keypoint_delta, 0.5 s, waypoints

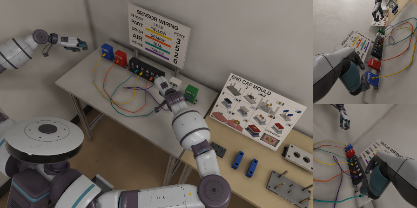R 76 1004 857, 5 85 53, -43 -46 78, 9, tips 24 37 133, 26 79 135, 8 54 93. L -427 999 1157, 38 81 44, -92 38 8, 8, tips 24 -38 133, 26 -79 135, 9 -54 93. Base. Camera 1183, 4 80 59, 100 -5 0

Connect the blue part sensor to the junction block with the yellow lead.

R506497488505501500502496507t500500500i500500500m500500499 L500500500495502501504498500t500500500i500500500m499500500 B500500500
